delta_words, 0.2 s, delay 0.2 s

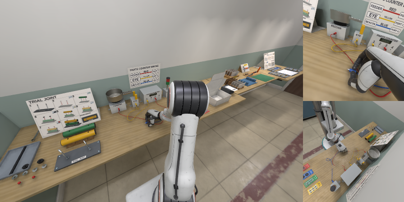R -39 708 606, -37 93 -2, -33 -12 94, 0, tips 25 51 154, 26 78 156, 9 61 96, -14 57 86, -30 57 78. Base. Camera 707, 0 60 80, 100 0 0

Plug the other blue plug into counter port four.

R right 3 up 20 away 5 cw 2 open 1t501509496i501492496m500501494r499502493l499502495 B500500500
